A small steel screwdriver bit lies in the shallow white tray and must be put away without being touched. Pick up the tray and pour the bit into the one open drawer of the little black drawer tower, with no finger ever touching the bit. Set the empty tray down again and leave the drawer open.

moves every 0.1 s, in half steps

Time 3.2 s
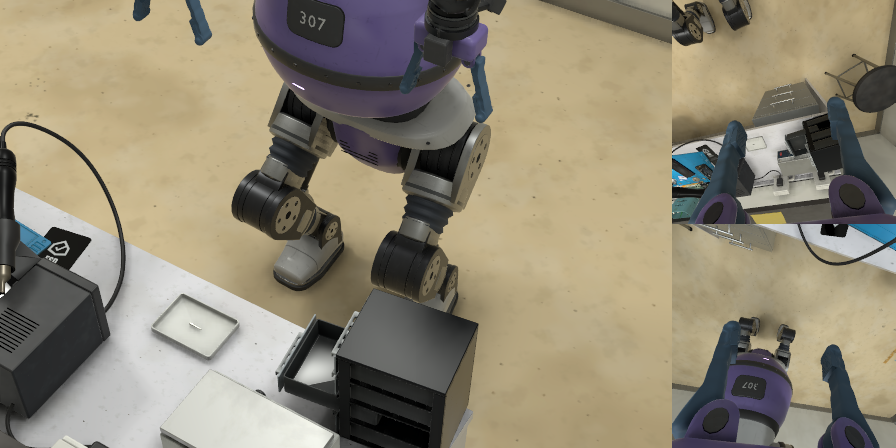C546 R437752590500600500415500553100e397709658 L535749542501600500584499446100e602701586

hold
hold
L504500499501498502500
L509500496501494504500
L515500494500488506500e514504508
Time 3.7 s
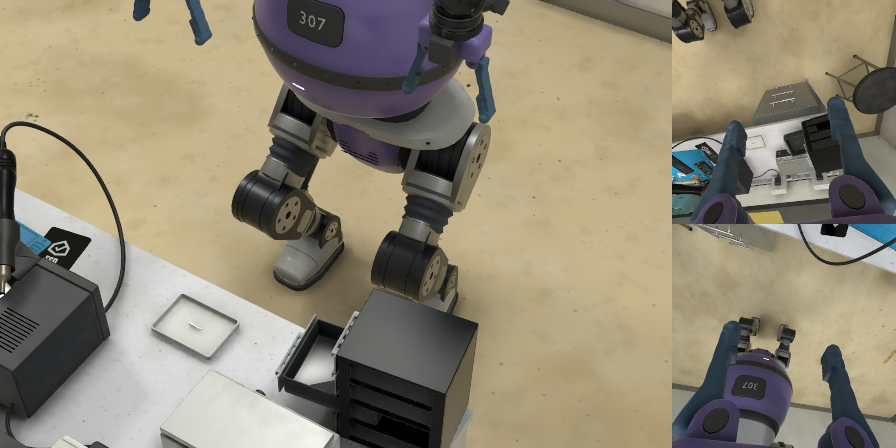C546 R437752590500600500415500553100e397709658 L536749542499600500586501449100e603702586

L520502490500484506500e518504513
L526502490502480510500e524510512
L530504489502476512500e529514515
L534506487503474514500e532516518
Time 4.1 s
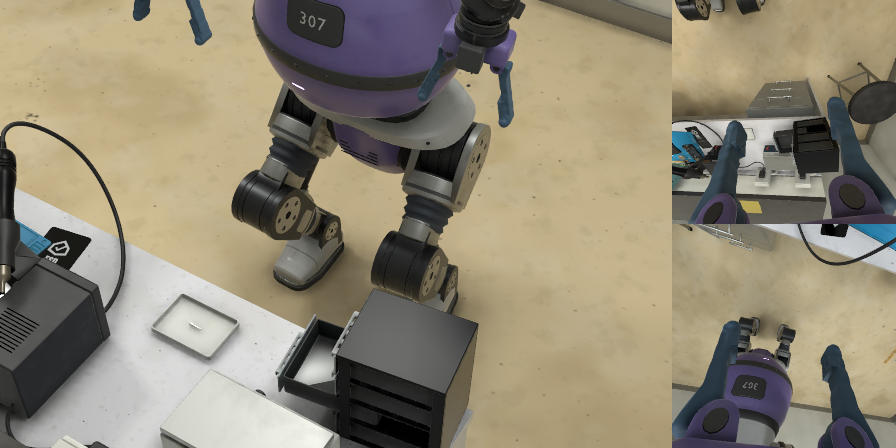C546 R437752590500600500415500553100e397709658 L542750539491600501593509464100e608704589

L537508486506470517500e537522518
L537512484507468519500e539528518
L537516484508466521500e539534519
L535522485511462524500e539538519
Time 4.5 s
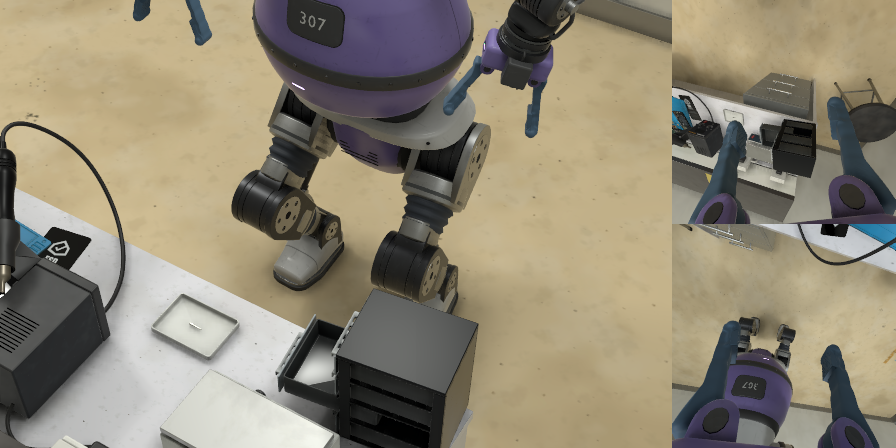C546 R437752590500600500415500553100e397709658 L551753536475597502596525489100e617710593

L531526486514462527500e539544518
L525530486517462528500e537552514
L518536487519462527500e534558511
L508542486521464528500e528562507
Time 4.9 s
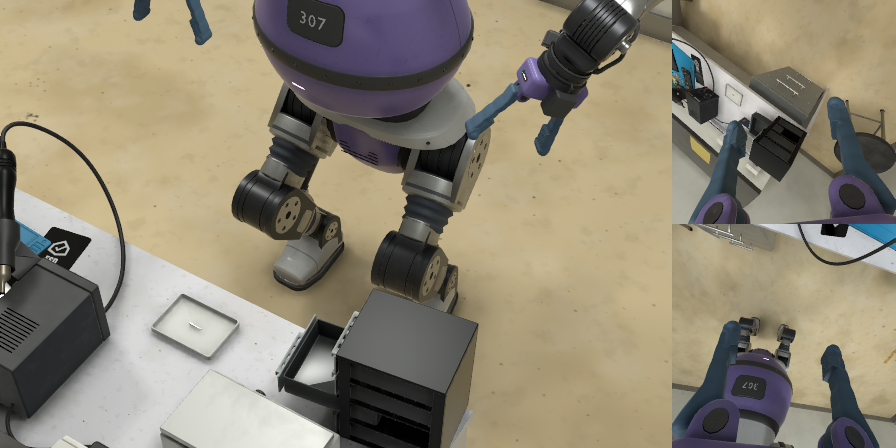C546 R437752590500600500415500553100e397709658 L556760533454588504587545521100e625722597

L495544487525466531500
L482546487526468531500e516570496
L468546489528470530500e506570487
L452546490532474529500e497568480
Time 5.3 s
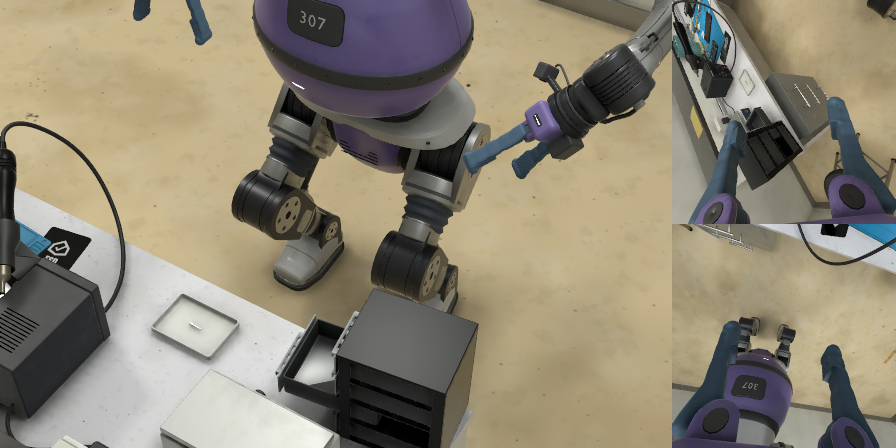C546 R437752590500600500415500553100e397709658 L550770530433574507566555551100e628737596

L438544493534478528500e488566473
L424540496536480527500e482566470
L412532499536484523500e471566462
L401526503535488519500e462546455
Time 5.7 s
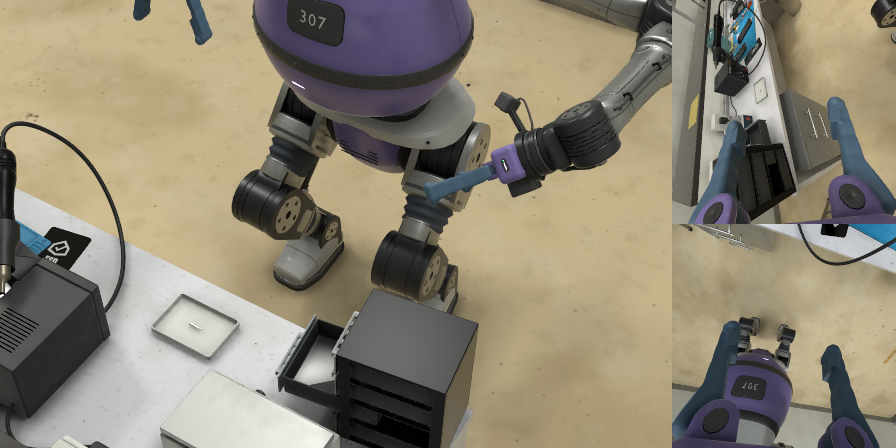C546 R437752590500600500415500553100e396708658 L533778530419556515547549573100e624752589

L391518507534492517500e458534456
L389514512535494513500e450528452
L390512514533496507500e446516452
L390508515529498504500e441504452
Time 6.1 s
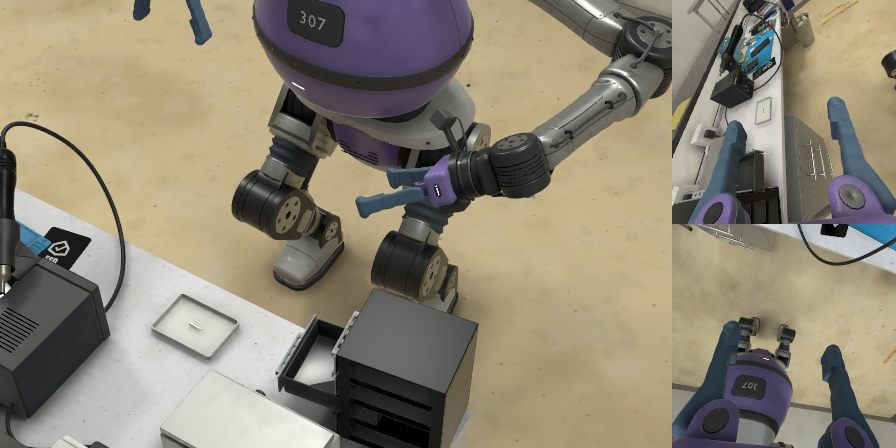C546 R437752590500600500415500553100e397709658 L508782532414545525541532586100e613758578

L396506518528498500500e440496454
L402508518524498495500e439488457
L409510515521496492500e440478460
L417510512518496491500e442474466
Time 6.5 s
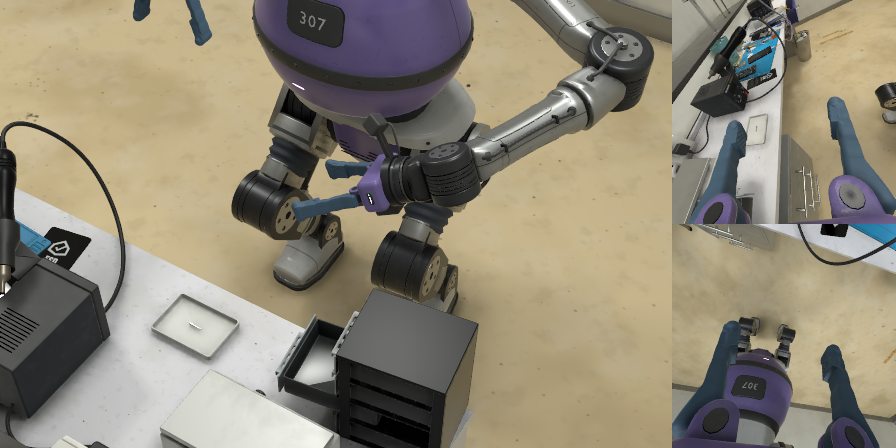C546 R437752590500600500415500553100e397709658 L487783535415543531540514590100e599755568

L426508508513494489500e444468470
L434508506510494488500e445464474
L443508502508492486500e449464478
Re498498501 L450508497505492485500e453460483
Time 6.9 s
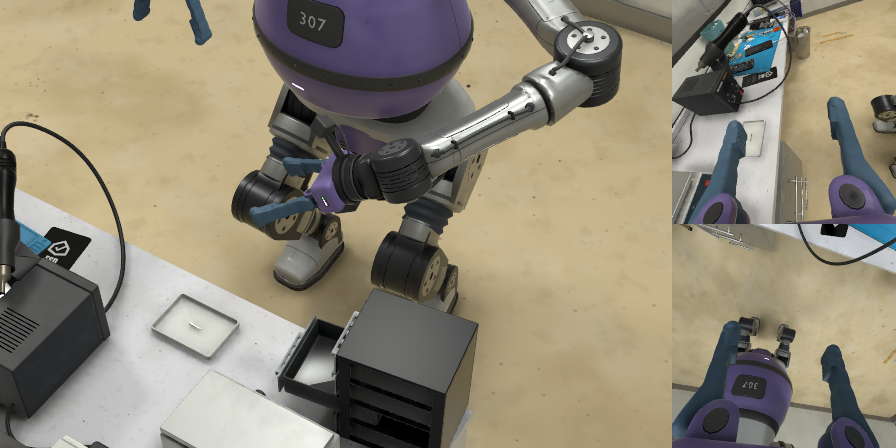C546 R437751590500600500415500553100e397709658 L473785536418548531537503593100e586748562

L459506494503492486500e457458488
L467504493501490487500e463456492
L474502488500490487500e466462494
L478500487498492488500e469464497
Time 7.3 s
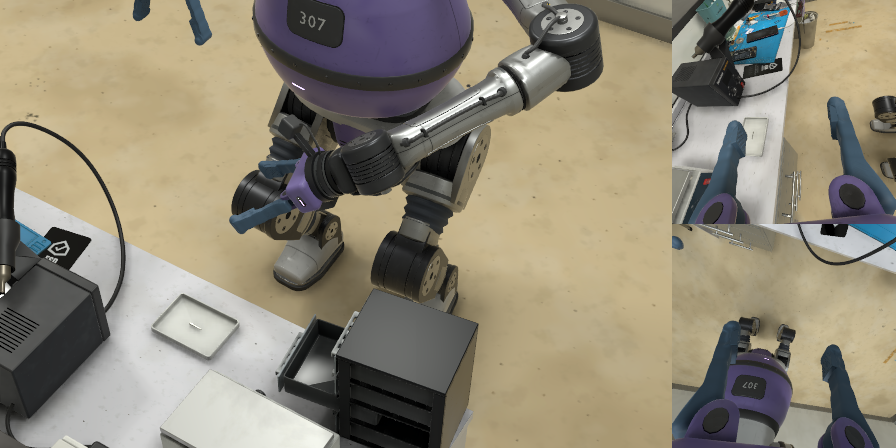C546 R437751590500600500415500553100e397709658 L466786534421556526531499595100e578739560

L482500487496492491500e474464499
L489498487496492491500e479466501
L491498486497492493500e484474502
L492498490498494494500e485482501
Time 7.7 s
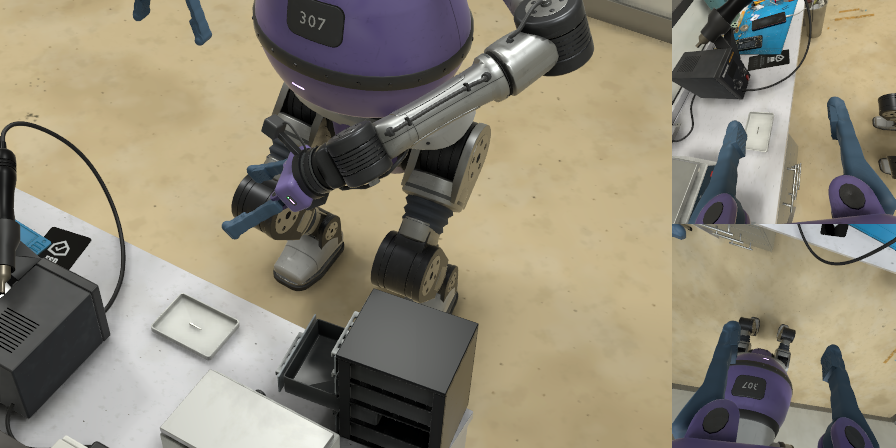C546 R437752590500600500415500553100e397709658 L463786531424561520525499597100e572732560

L495498493499496496500e490484502
L498498494
hold
hold
hold
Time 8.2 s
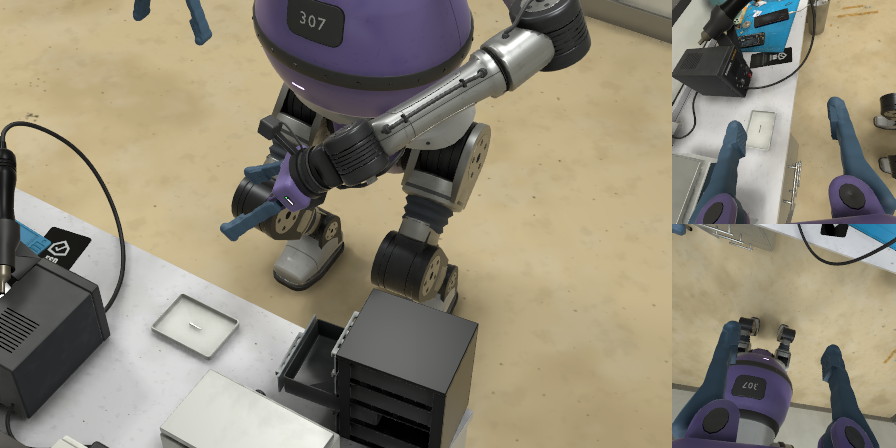C546 R437752590500600500415500553100e397709658 L463785530424562519524500597100e571730560

L499518498
L500540494e500536494
L498560490e496558491
L494572485e493570492
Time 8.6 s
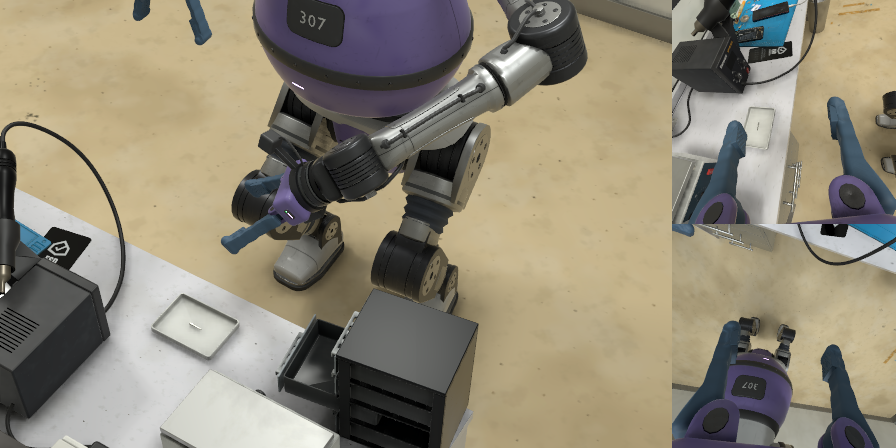C546 R437752590500600500415500553100e397709658 L463793529424562519524499597100e570737559

L487578483e483572494
Re500504500 L485574482e478570498
L487562483e476562498
L489544487e484546504
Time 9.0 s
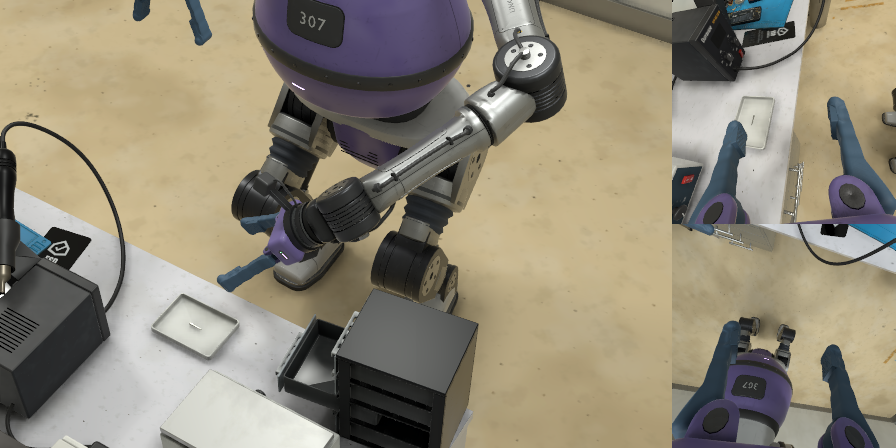C546 R437752590500600500415500553100e397709658 L460807526424562519524499597100e566753558

L493528492
L496514495
L499506496
hold
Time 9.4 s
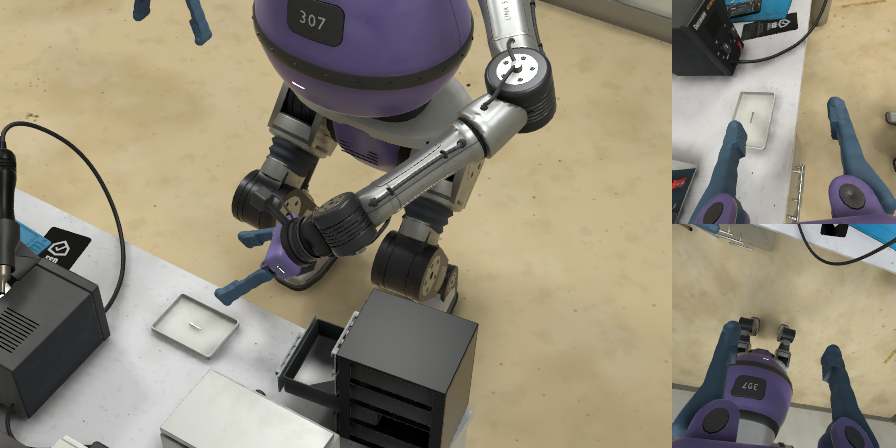C546 R437752590500600500415500553100e396709658 L459813524424562519524500597100e564757558

hold
hold
L500500500
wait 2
L494520502
L491540504e489534504
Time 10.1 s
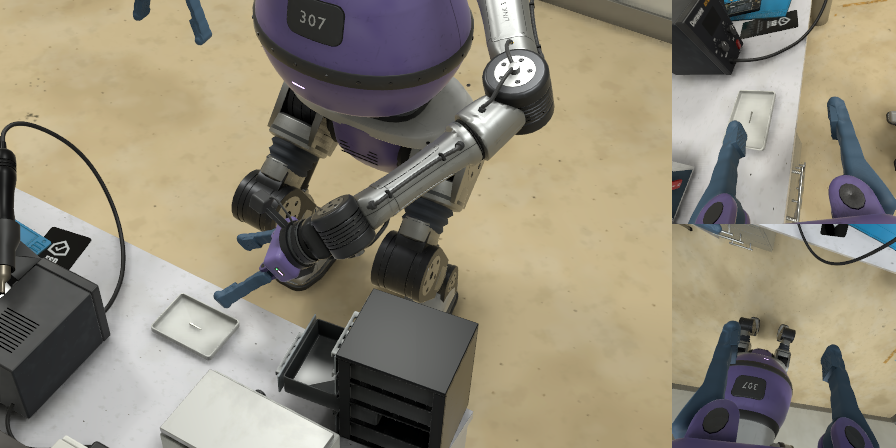C546 R437752590500600500415500553100e396709658 L458816524424563519524500597100e563757558

L491550504e490542508
L493548503500498500500
L494536502
L499524503
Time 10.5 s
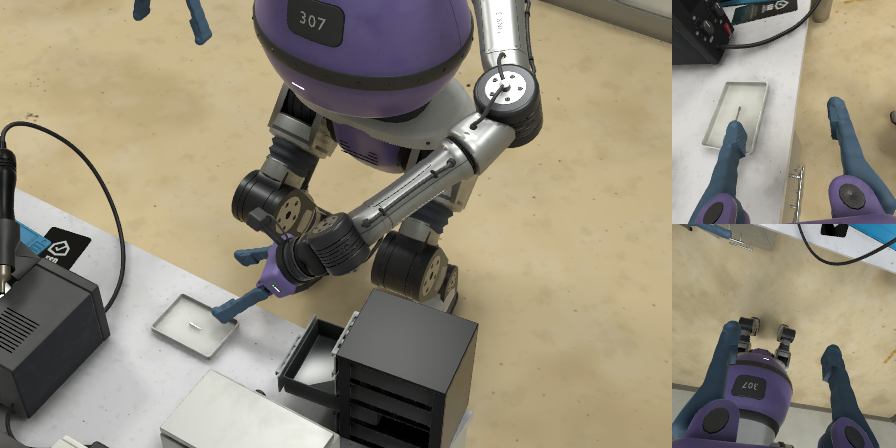C546 R437752590500600500415500553100e397709658 L457825525424563518523499597100e560765559

L503512507
L506504515
L512500526
L515500535
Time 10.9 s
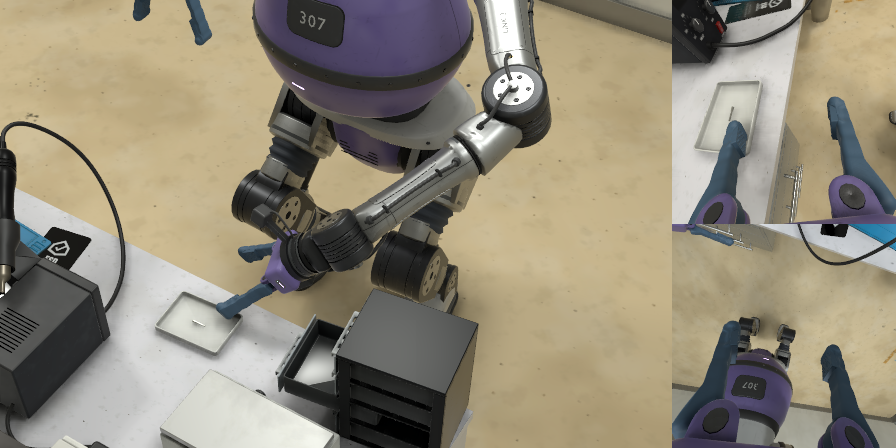C546 R437752590500600500415500553100e397709658 L458826529424563518523500597100e563765559

L517500539
L517500539
L514500531
L508498521
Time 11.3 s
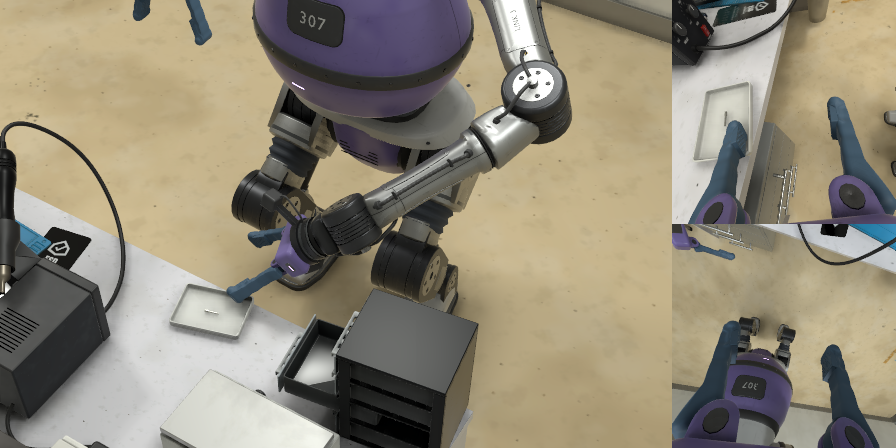C546 R437752590500600500415500553100e396709658 L461826536424563518523500597100e570764560

L504484509e507482497
L499470498
L496460484
L493456469
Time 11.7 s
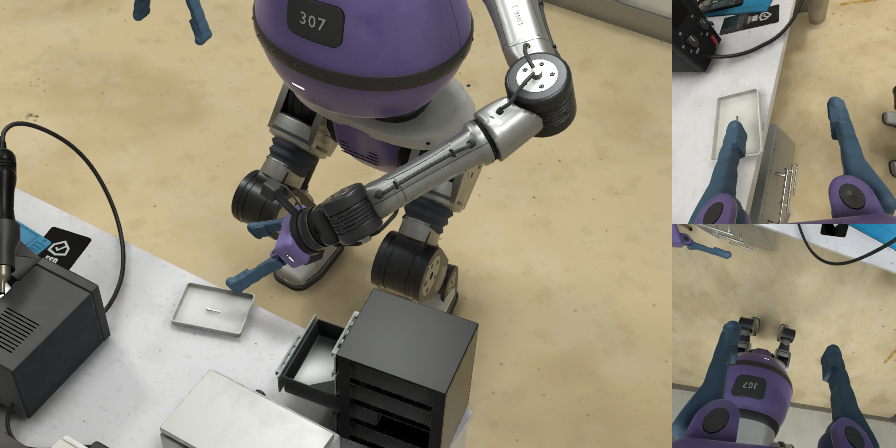C546 R437752590500600500415500553100e397709658 L461819535424563518523500597100e571760559

L487460447
L484470434
L484480429
L485490437
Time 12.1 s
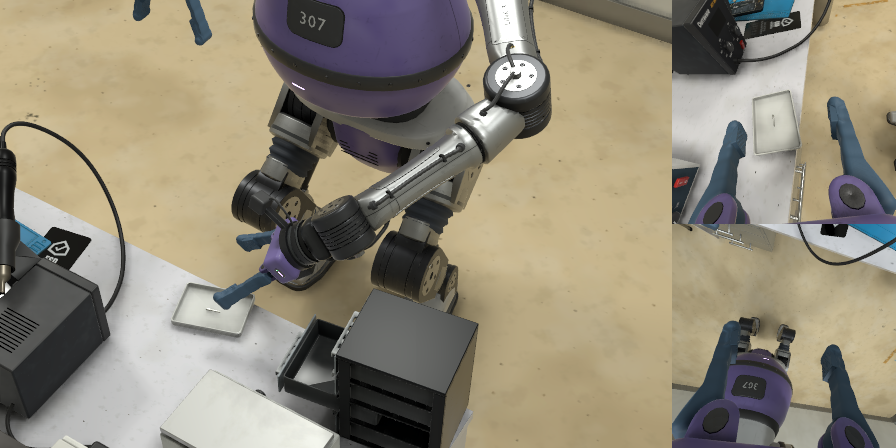C546 R437752590500600500415500553100e397709658 L458813521424563519523499597100e563759558

L490498457
L493500477
L498500490
hold
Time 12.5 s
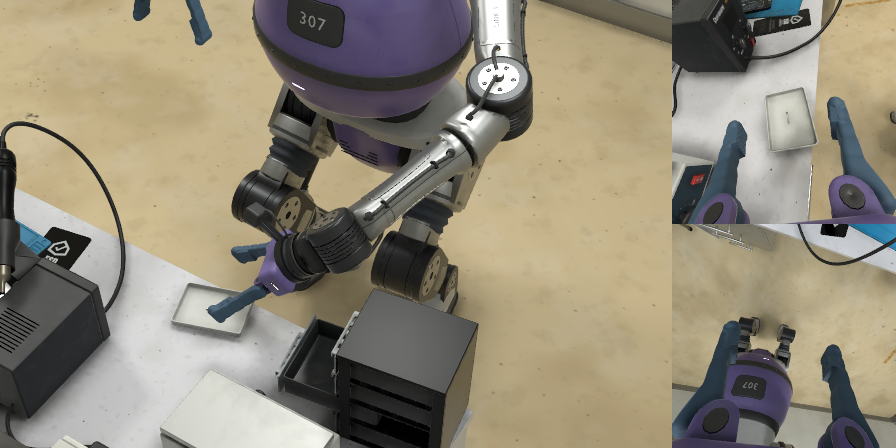C546 R437752590500600500415500553100e397709658 L457813516424563518523499597100e557761558

hold
L500500500
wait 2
L488520502
L479540506498502501500
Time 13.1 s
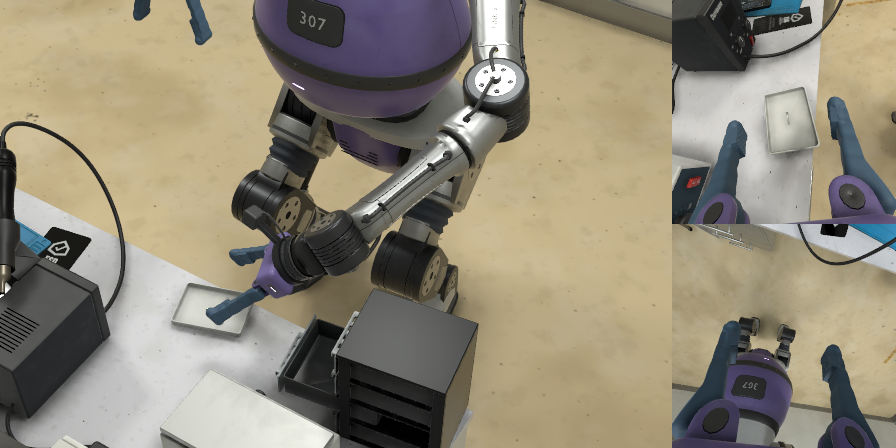C546 R437752590500600500415500553100e397709658 L456814516424563518523500597100e555762559

L475552507
L479550506500502500495
L485540506
L493528503
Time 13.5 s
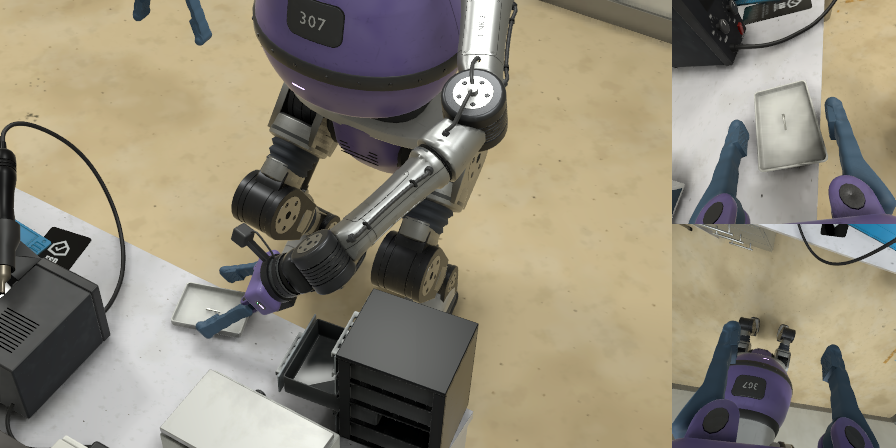C546 R437752590500600500415500553100e397709658 L452825518424562519525500597095e548768561

L498516501
hold
hold
L500500500500500500481
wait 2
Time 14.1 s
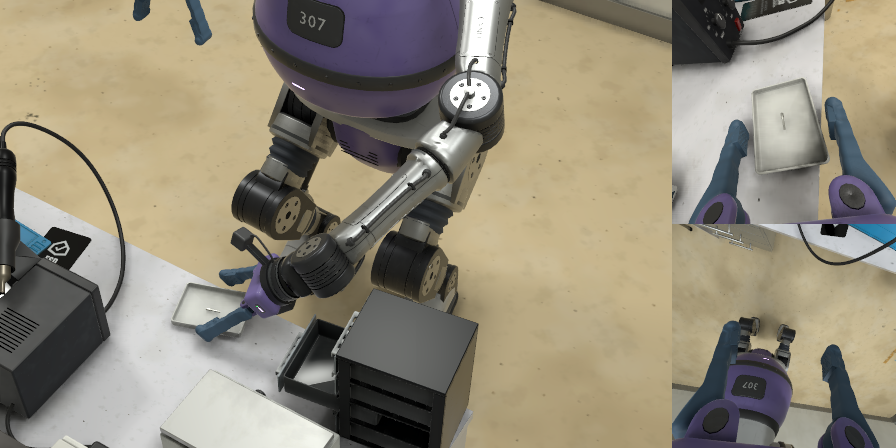C546 R437752590500600500415500553100e397709658 L451827518424562519525500597093e547769561

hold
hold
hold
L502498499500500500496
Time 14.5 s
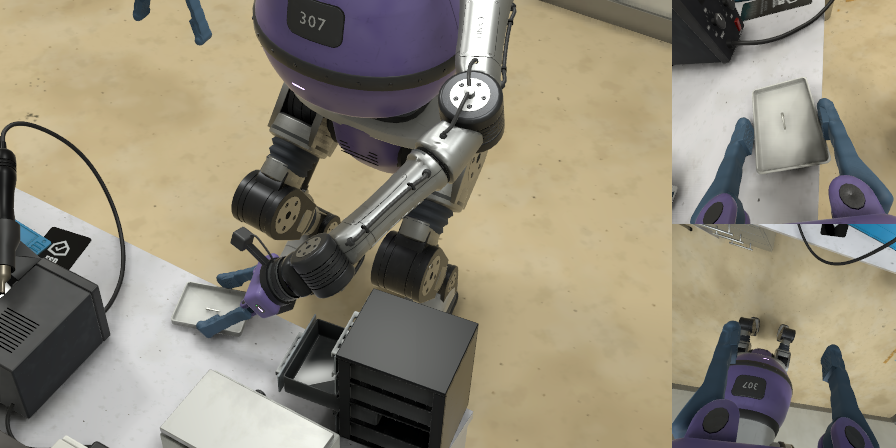C546 R437752590500600500415500553100e397709658 L451827518424562519525500597079e547769561

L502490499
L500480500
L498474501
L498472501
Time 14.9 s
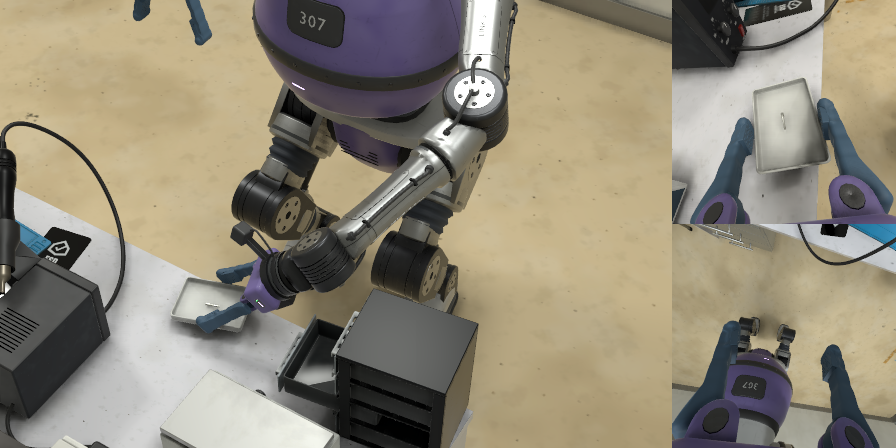C546 R437752590500600500415500553100e397709658 L451823518424562519525500597079e549767560

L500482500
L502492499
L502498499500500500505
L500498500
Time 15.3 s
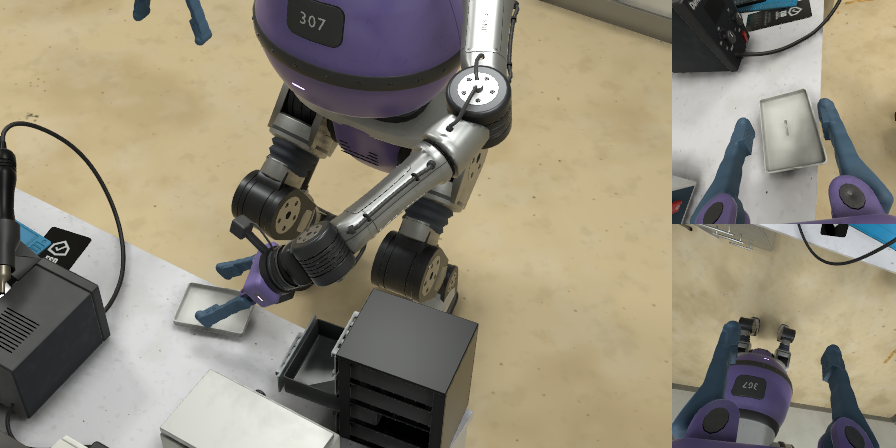C546 R437752590500600500415500553100e397709658 L451820518424562519525500597080e550766560

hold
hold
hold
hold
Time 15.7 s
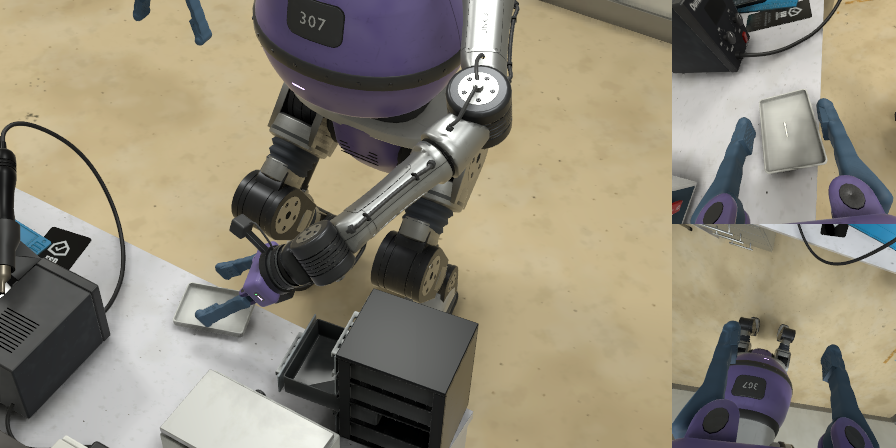C546 R437752590500600500415500553100e397709658 L451820518424562519525500597075e550766560

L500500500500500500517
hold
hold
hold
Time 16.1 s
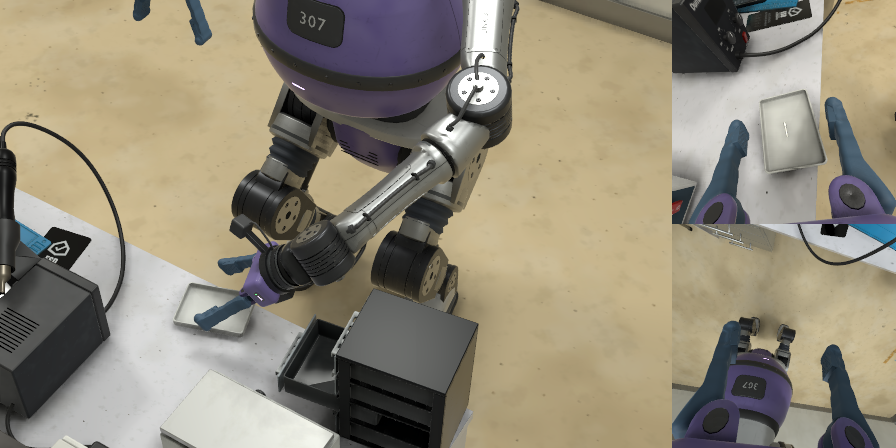C546 R437752590500600500415500553100e397709658 L451820518424562519525500597095e550766560

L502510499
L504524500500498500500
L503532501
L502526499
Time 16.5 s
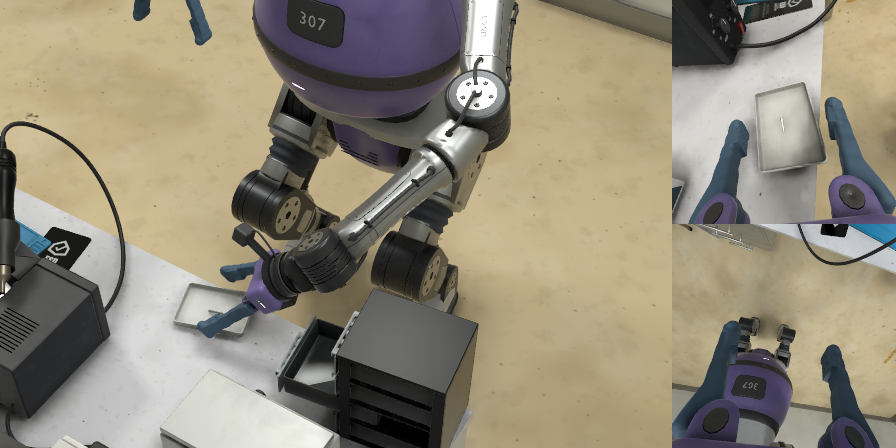C546 R437752590500600500415500553100e397709658 L452825518424563519524500597095e550768561

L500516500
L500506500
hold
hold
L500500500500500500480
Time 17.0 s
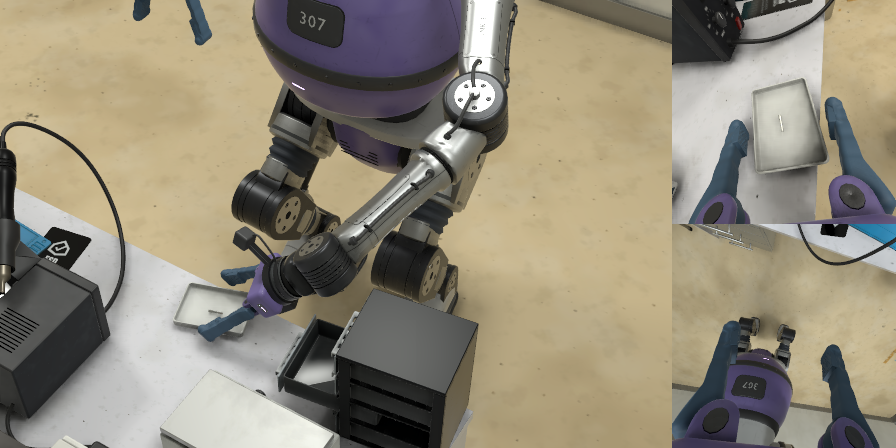C546 R437752590500600500415500553100e397709658 L452827518424562519524500597095e549770561

hold
hold
hold
hold
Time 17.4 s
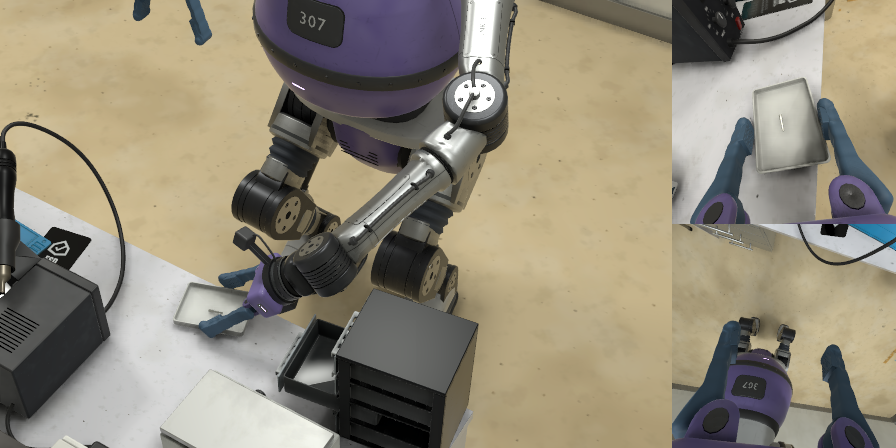C546 R437752590500600500415500553100e397709658 L452827518424562519524500597079e549770561

hold
L500496500500500500495
L500486500
L500476500
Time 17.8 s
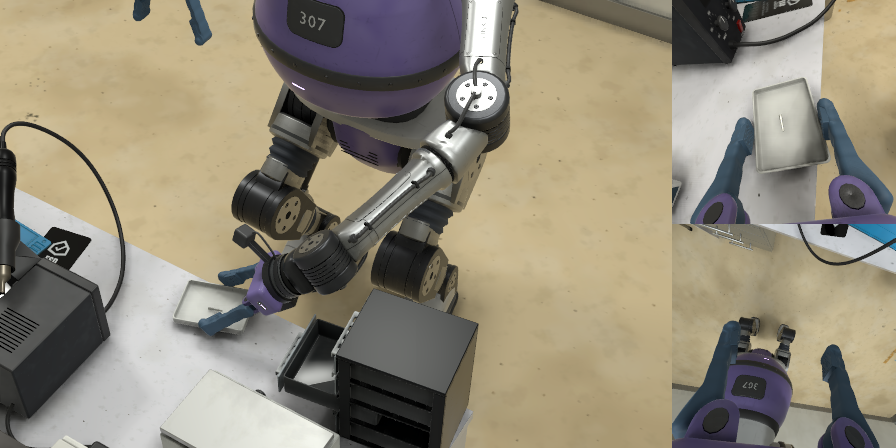C546 R437752590500600500415500553100e397709658 L452825518424562519524500597079e549769561

L500472500
L500476500
L500486500
L500494500
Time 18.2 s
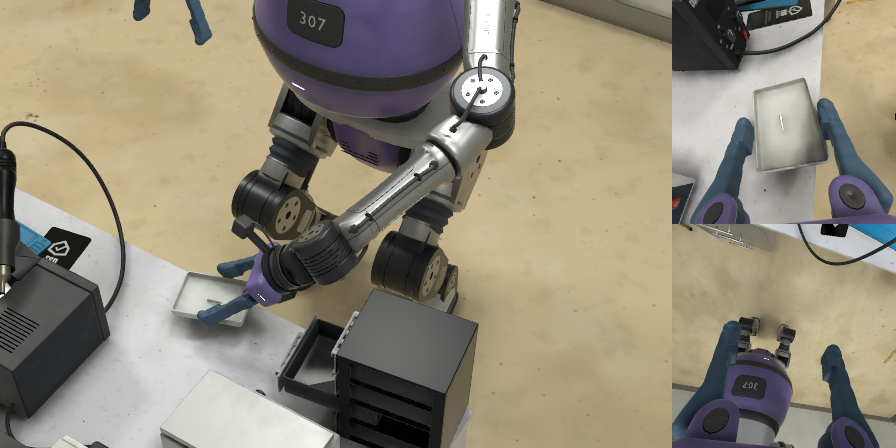C546 R437752590500600500415500553100e397709658 L452821518424563519524500597079e551766560

hold
hold
hold
L502490499493500494500
L506478498485498489500
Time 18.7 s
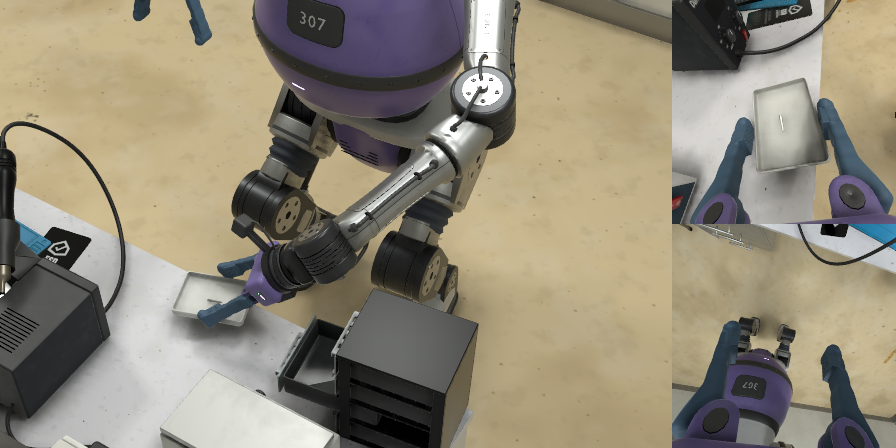C546 R437752590500600500415500553100e397709658 L452820518425563518524500597079e552765560

L514464491478496482500
L522458485475496479500e521432488
L530456478473496478500e522428492
L536456471472496476500e519430495
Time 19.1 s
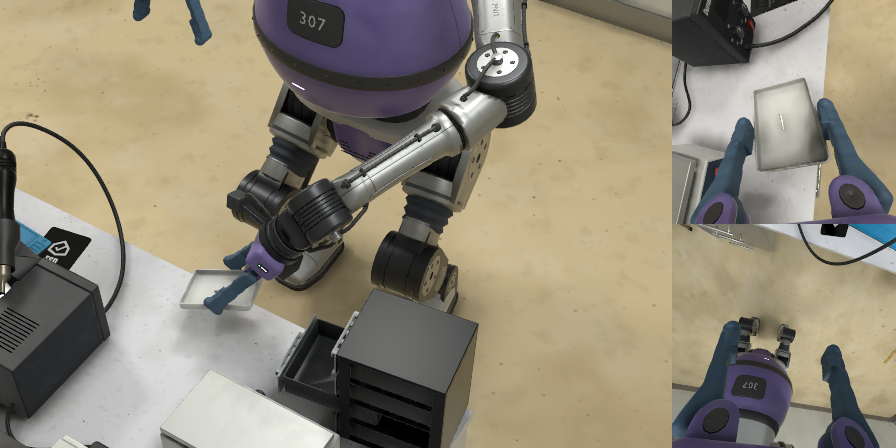C546 R437752590500600500415500553100e397709658 L457811514435576502522516596079e557752557

L544456464474496476500e515436499
L547456461474496476500e511436502
L552458457474496476500e512442504
L553460454475496473500
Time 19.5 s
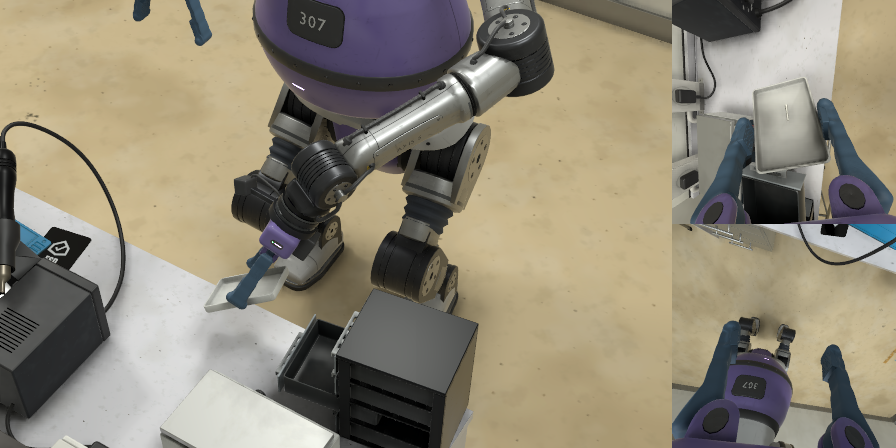C546 R437752590500600500415500553100e397709658 L467802506450585484524531592079e560738558

L553462454476496475500
L553464454476494475500
L553462454478494474500
L553462453477496472500
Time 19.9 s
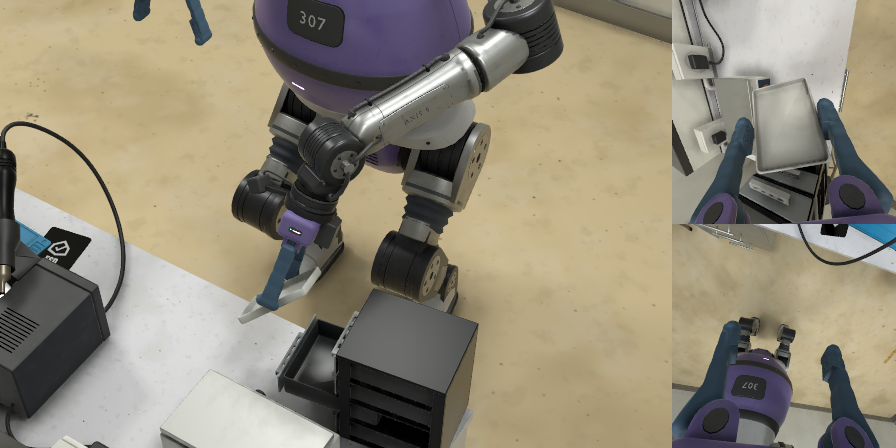C546 R437752590500600500415500553100e396709658 L479793496468589467528542586079e562730559

L551464453477494472500
L550464456477494472500
L545464460478494470500
L540466464478494470500
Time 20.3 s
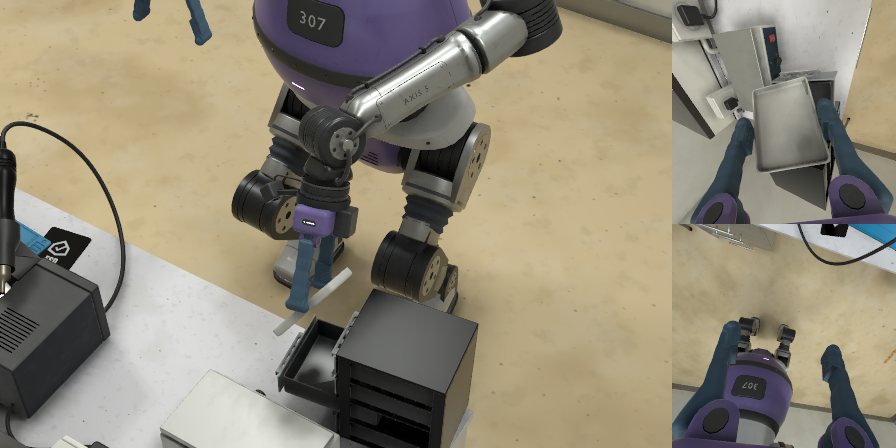C546 R437752590500600500415500553100e396709658 L490785486489586451534550580079e560724560

L531470469478494470500
L525470476479494472500e475494501
L515472484481494471500e472504500
L507478491480492469500e466508500
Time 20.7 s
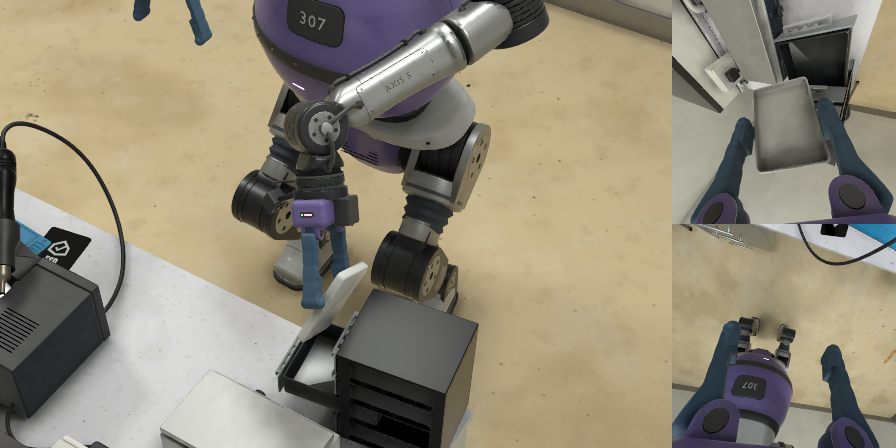C546 R437752590500600500415500553100e397709658 L496778481510578438543553573079e555722561

L497496499480492469500e457516499
L491518504480494469500e454528498
L488546507483494472500e452542497
L486564507486494475500e450554497
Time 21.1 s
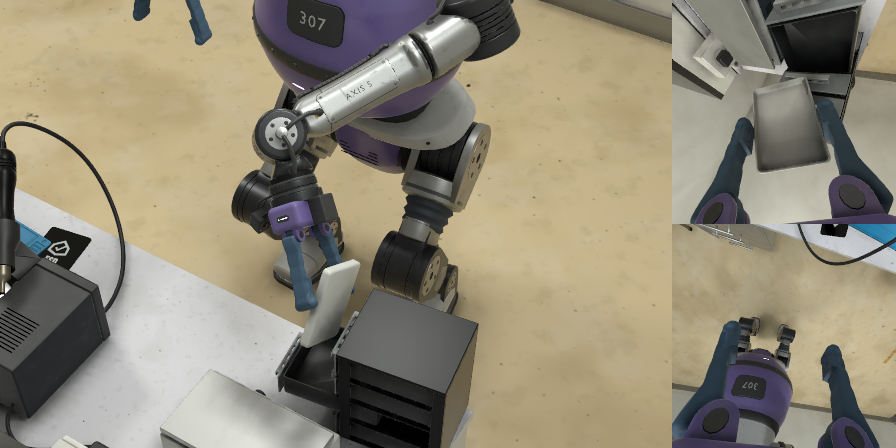C546 R437752590500600500415500553100e397709658 L494782481529564429551552568079e545728561

L486568507486494475500e447562501
L486562507485494476500
L486540507483492472500
L485518506484492470500e439554519
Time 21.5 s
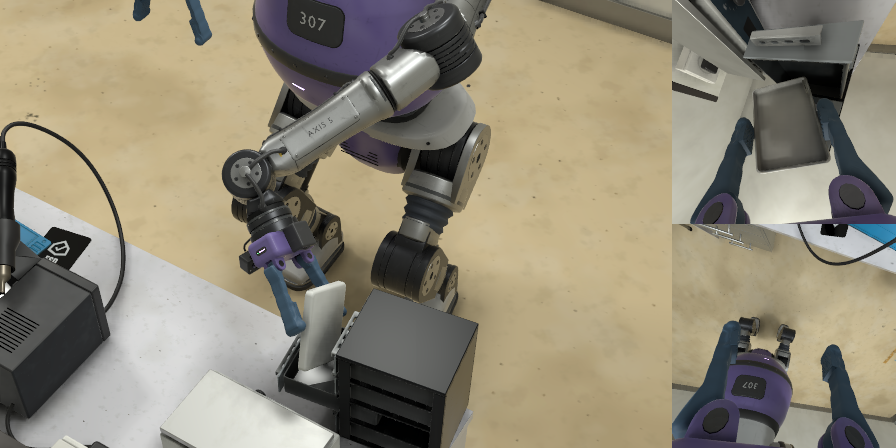C546 R437752590500600500415500553100e397709658 L491794483545548425558549565079e532741562

L483508506487494471500
L487508505488494474500
L489506504488494479500
L493504503492496484500e468540518
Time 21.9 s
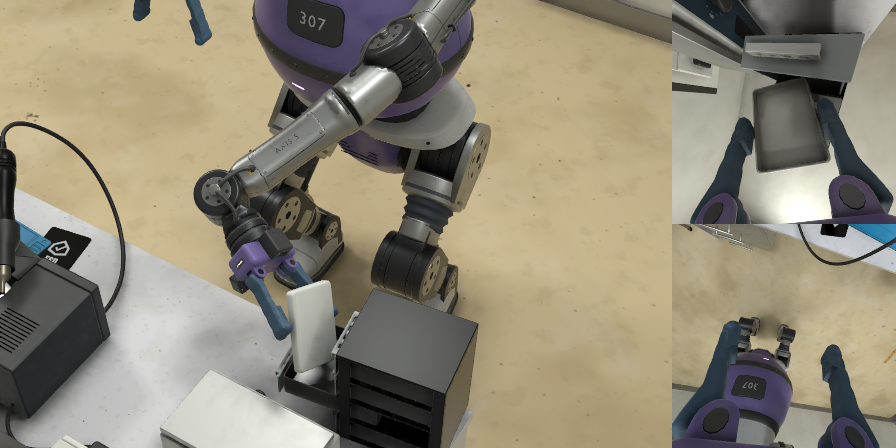C546 R437752590500600500415500553100e397709658 L488796484556531423563543564079e520751567

L497502503e488522507
L500500500499500498500
hold
hold
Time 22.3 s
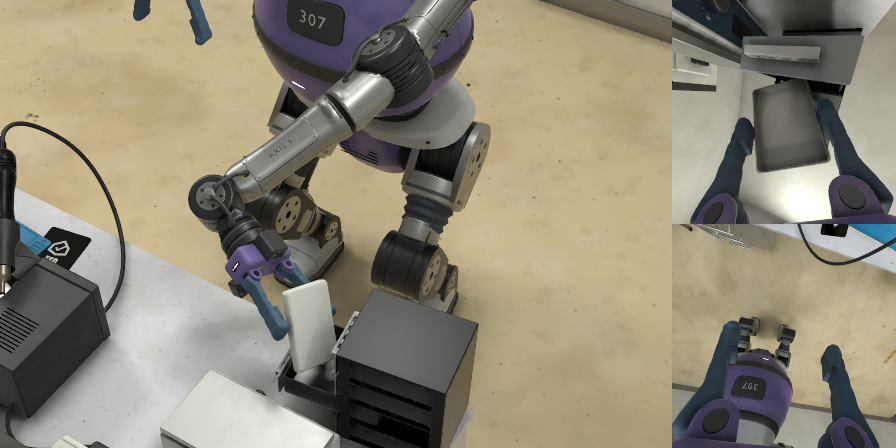C546 R437752590500600500415500553100e396709658 L488796484558528423564542564079e518754568

hold
L500500500
hold
L504498499503500507500
L507496497508500516500
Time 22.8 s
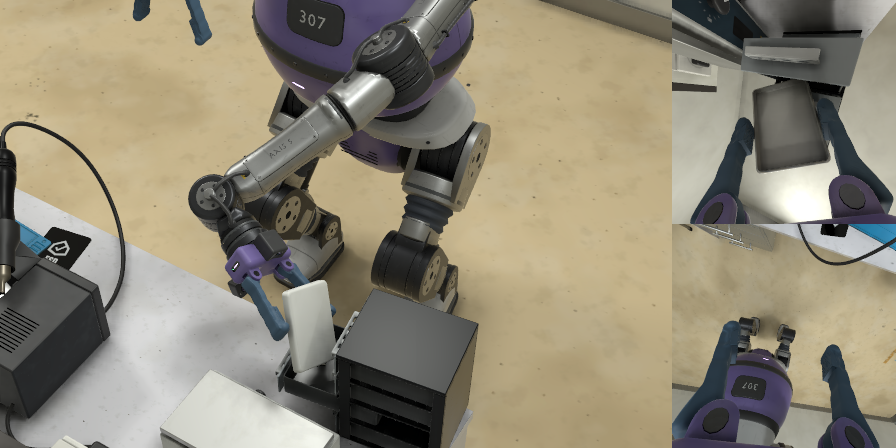C546 R437752590500600500415500553100e396709658 L488796484558529423564542564079e519753568

L512492493515498522500
L514492491517498528500
L515488490518500530500
L517480489518500532500
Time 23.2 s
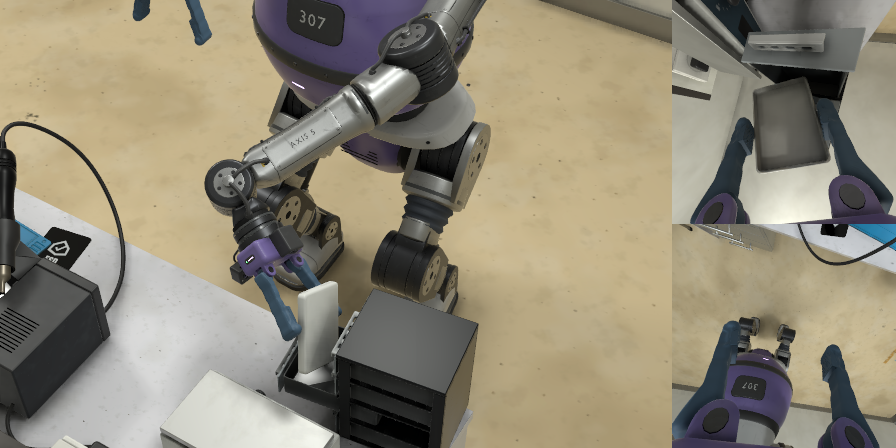C546 R437752590500600500415500553100e396709658 L491794482550549428554547570079e529747563

L516456492520500531500
L515436490520500531500e553448489
L515434490518500532500
L514448493518500530500
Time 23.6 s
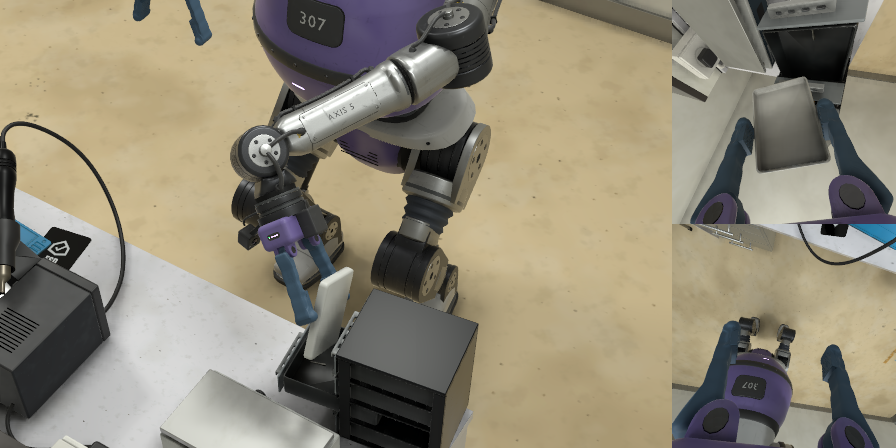C546 R437752590500600500415500553100e397709658 L494783480536569437543548577079e540737560

L507478497518500530500
L501504502518500532500
L490522508520502531500
L482528513518502530500
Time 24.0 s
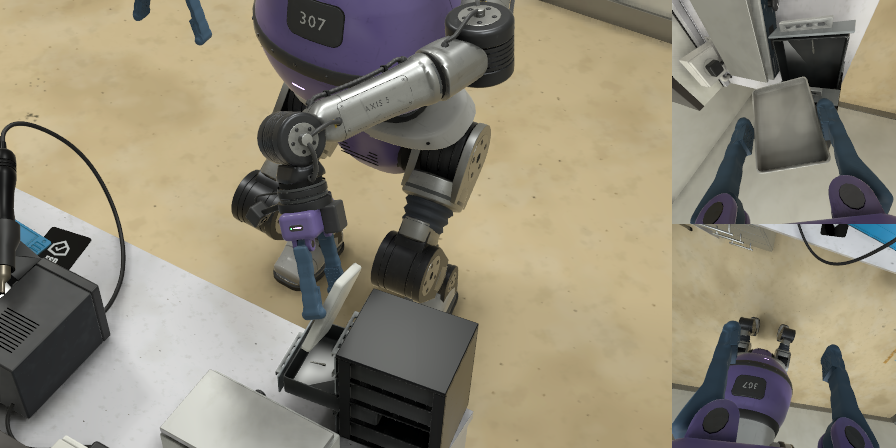C546 R437752590500600500415500553100e397709658 L494782480517584448532545583079e548737559

L472530521518502530500
L464532529520502531500
L457532533520500531500e512516498
L452534537518500532500
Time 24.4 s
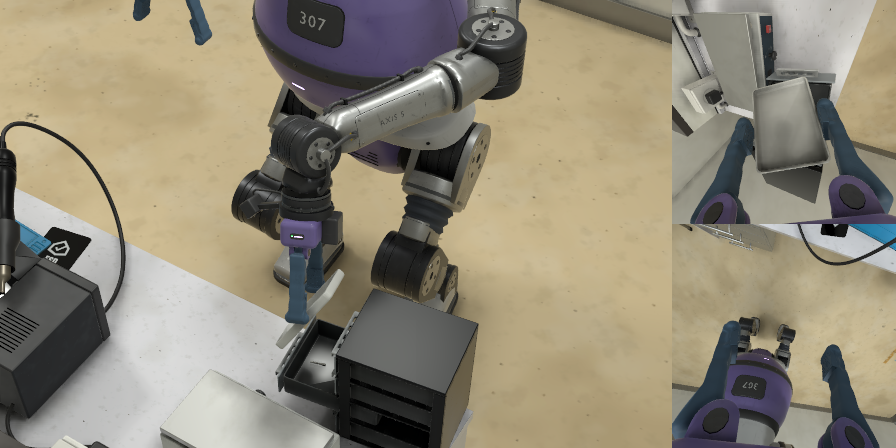C546 R437752590500600500415500553100e397709658 L487789486496592460523539589079e552741558

L446534539518502532500
L443536541519502529500
L441536541519502529500
L438536545518502532500
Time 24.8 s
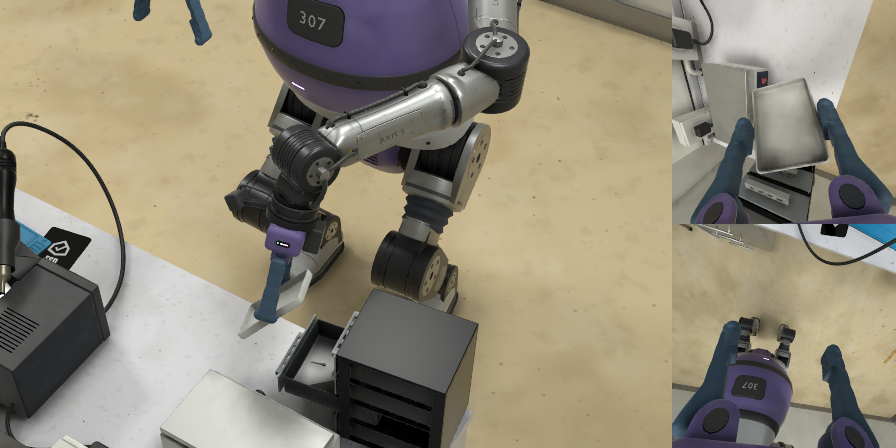C546 R437752590500600500415500553100e396709658 L474796495475593474516531594079e552748558

L440538544518502532500e505536502
L441538541518504532500e501534502
L443538541520504531500
L446540537520502531500
